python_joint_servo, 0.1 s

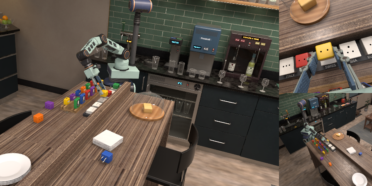R joints 53 61 39 49 2 77 -90, 640 -274 111, 31 49 -82, 85 -53 0, 47. Torso joints 452. Base. Camera 2335 -579 842, -87 30 -39, 28 95 12
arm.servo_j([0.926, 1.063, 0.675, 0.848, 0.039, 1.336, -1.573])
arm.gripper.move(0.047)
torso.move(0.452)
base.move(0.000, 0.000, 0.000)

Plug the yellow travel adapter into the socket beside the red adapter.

arm.servo_j([0.928, 1.069, 0.674, 0.850, 0.038, 1.331, -1.578])
arm.gripper.move(0.038)
